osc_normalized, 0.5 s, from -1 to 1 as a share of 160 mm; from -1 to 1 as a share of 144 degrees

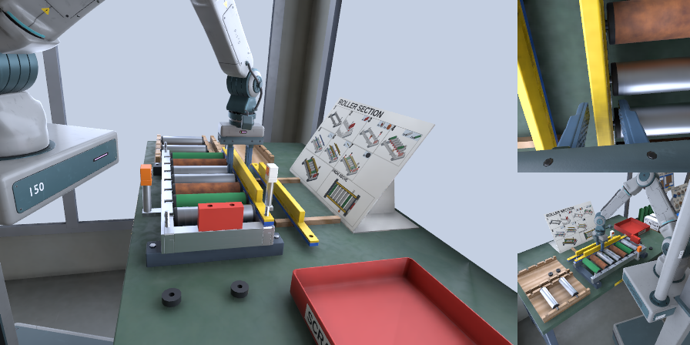R 483 250 79, 0 1 -100, -93 -37 0, 35. Base. Camera 601 -544 367, -7 94 -34, 99 11 9

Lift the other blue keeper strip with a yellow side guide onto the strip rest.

[0.000, 0.001, -0.002, 0.000, 0.000, 0.000, 1.00, 0.000, 0.000, 0.000]
